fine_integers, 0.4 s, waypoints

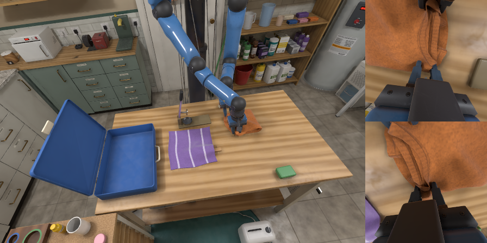R 598 110 18, 0 12 -99, 5 99 12, 29. L 459 103 20, 22 10 -97, -4 -99 -11, 26. Base. Camera 1173 -219 837, -66 2 -75, 13 99 -8
59806,10971,1843,-720,-31336,-1864,2936,45930,10306,1972,-30130,752,-3368,2580,0,0,0

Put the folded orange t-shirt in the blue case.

59797,11448,1343,-729,-31178,-2488,1899,46011,10864,1634,-29820,726,-3295,1715,-2,-8,0
